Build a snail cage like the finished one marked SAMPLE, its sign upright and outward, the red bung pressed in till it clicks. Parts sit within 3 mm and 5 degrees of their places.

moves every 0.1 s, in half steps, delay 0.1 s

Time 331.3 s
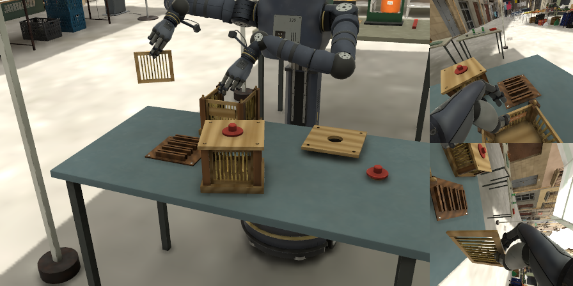C526 R432612686437577491504491400001t515538624i524553626m506555625r490542558l479541553e446581793 L500642658459589519541500591025t515473624i524434625m507434625r490460566l478461559e603618641

L498510501
L494520502
L490532503
L490540503t500496500i500504500m500504500
L492538502t500495500m500505500
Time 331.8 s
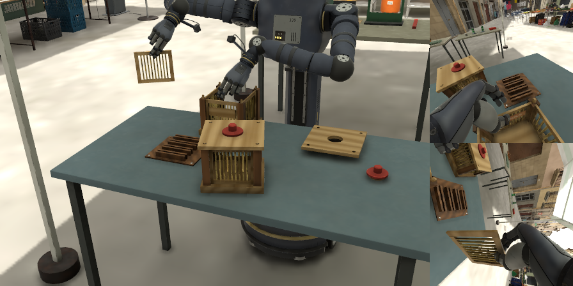C526 R432612686437577491504491400001t515538624i524553626m506555625r490542558l479541553e446581793 L498648658459589519542500591023t515472624i524434625m507435625r490460566l478461559e603622642

L494532502t500495500i500505500m500505500
L496524501t500496500i500505500m500505500
L497516503t500496500i500505500m500505500
Lt500496500i500505500m500505500
Lt500496500i500505500m500506500
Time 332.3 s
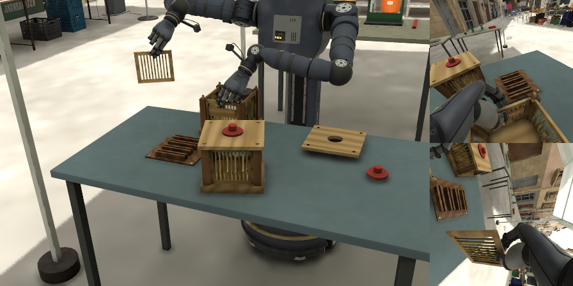C526 R432611686437577491504491400001t515538624i524553626m506555625r490542558l479541553e446581793 L497654659459589519541500591007t515465624i524442625m507443625r490460566l478461559e602625644

L500500500t500495500i500505500m500506500
Lt500500499i500505500m500501500
Lt500496498i499501499m499502498
Lt501492497i499502498m499504497r500500498l501500498
Li499501499r500500497
